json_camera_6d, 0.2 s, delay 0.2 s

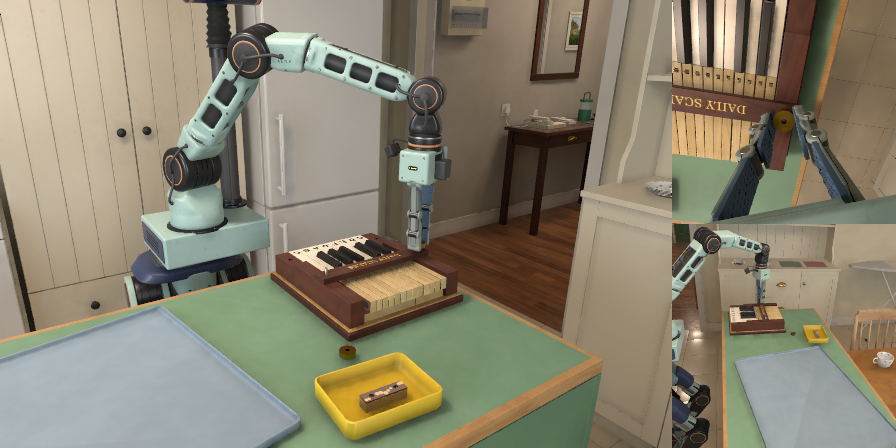R 168 27 1044, 0 94 33, 54 -28 79, 26. Base. Camera 472, 0 -95 -32
{"arm": {"position": [0.168, 0.027, 1.044], "rotation": [-0.839, -0.182, 0.512, 0.544, -0.276, 0.793], "gripper": 0.026}, "base": [0.000, 0.000, 0.000]}

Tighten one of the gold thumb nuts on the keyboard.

{"arm": {"position": [0.168, 0.027, 1.044], "rotation": [-0.053, -0.333, 0.941, 0.999, -0.013, 0.051], "gripper": 0.017}, "base": [0.000, 0.000, 0.000]}
